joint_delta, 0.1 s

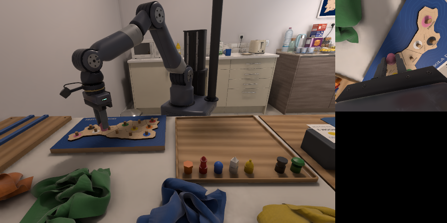R joints 9 44 65 0 71 6, 592 -77 897, -1 1 -100, -25 -97 -1, 26. Torso joints 421. Base. Camera 944 394 1170, -80 -45 -40, -47 88 -4

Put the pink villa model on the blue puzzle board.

R551531449497518450474
